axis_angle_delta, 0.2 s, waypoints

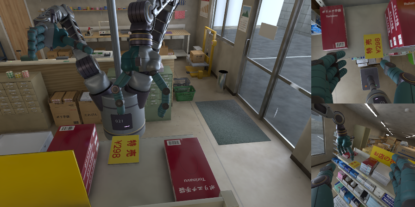R 435 -189 305, 85 51 -14, 53 -81 26, 202, tips 0 -119 232, 37 116 235, 0 116 235, -37 116 235. L 689 139 128, 36 -5 -93, -12 -99 1, 127, tips 0 79 232, 37 -76 235, 0 -76 235, -37 -76 235. Camera 1327 129 534, -85 9 -52, 11 99 -1

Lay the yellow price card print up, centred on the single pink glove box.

right position: 0.0 0.0 0.0; rotation: 0.00 -0.06 1.00 0.3
left position: 4.0 -2.4 -2.0; rotation: 0.12 0.96 0.24 6.3; gripper: 12.8; thumb: 0.0 -0.1 0.0; index: 0.0 0.0 0.0; middle: 0.0 0.0 0.0; ring: 0.0 0.0 0.0
